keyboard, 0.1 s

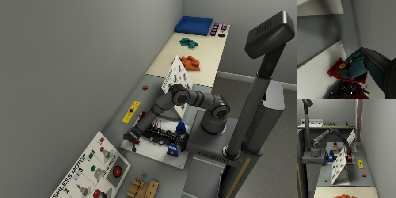R -162 1016 723, 34 86 38, -90 19 39, 14, tips 13 21 105, 13 58 106, 5 37 62. Base. Camera 1066, -4 68 73, 100 6 0

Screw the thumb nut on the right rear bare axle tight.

> a1 w1 k2 l5 x8 thumb 0 1 0 index 0 -1 0
